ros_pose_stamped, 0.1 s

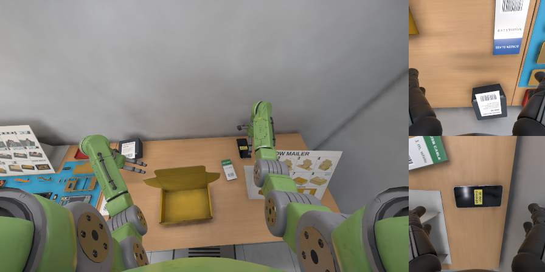R 602 -263 106, 0 0 -100, 100 5 0, 126, tips 19 -93 133, 18 94 134, -18 94 133, -18 -94 133. L 408 401 132, 4 0 -100, 0 100 0, 126, tips 19 101 127, 18 -102 129, -18 -101 129, -18 103 129. Base. Head 0 55. Camera 107 0 862, 57 0 -82, 0 -100 0
right_pose: {position: {x: 0.6020, y: -0.2626, z: 0.1056}, orientation: {x: 0.689, y: 0.725, z: -0.001, w: 0.000}}
right_gripper: {position: 0.1261}
right_thumb: {thumb_x: 0.0185, thumb_y: -0.0935, thumb_z: 0.1325}
right_index: {index_x: 0.0184, index_y: 0.0942, index_z: 0.1336}
right_middle: {middle_x: -0.0184, middle_y: 0.0943, middle_z: 0.1334}
right_ring: {ring_x: -0.0184, ring_y: -0.0944, ring_z: 0.1334}
left_pose: {position: {x: 0.4082, y: 0.4007, z: 0.1323}, orientation: {x: 0.002, y: 1.000, z: 0.000, w: 0.021}}
left_gripper: {position: 0.1261}
left_thumb: {thumb_x: 0.0187, thumb_y: 0.1006, thumb_z: 0.1272}
left_index: {index_x: 0.0184, index_y: -0.1024, index_z: 0.1286}
left_middle: {middle_x: -0.0184, middle_y: -0.1011, middle_z: 0.1294}
left_ring: {ring_x: -0.0184, ring_y: 0.1027, ring_z: 0.1286}
base: {forward: 0.0000, left: 0.0000, turn_left: 0.000}
head: {pan: -0.001, tilt: 0.960}

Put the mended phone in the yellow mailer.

right_pose: {position: {x: 0.6012, y: -0.2623, z: 0.1062}, orientation: {x: 0.689, y: 0.725, z: 0.000, w: 0.001}}
right_index: {index_x: 0.0184, index_y: 0.0938, index_z: 0.1339}
right_middle: {middle_x: -0.0184, middle_y: 0.0947, middle_z: 0.1332}
right_ring: {ring_x: -0.0184, ring_y: -0.0941, ring_z: 0.1338}
left_pose: {position: {x: 0.4072, y: 0.4008, z: 0.1327}, orientation: {x: 0.002, y: 1.000, z: 0.000, w: 0.022}}
left_thumb: {thumb_x: 0.0187, thumb_y: 0.1009, thumb_z: 0.1268}
left_index: {index_x: 0.0184, index_y: -0.1027, index_z: 0.1284}
left_middle: {middle_x: -0.0184, middle_y: -0.1019, middle_z: 0.1286}
left_ring: {ring_x: -0.0184, ring_y: 0.1019, ring_z: 0.1285}
base: {forward: 0.0001, left: 0.0000, turn_left: 0.000}
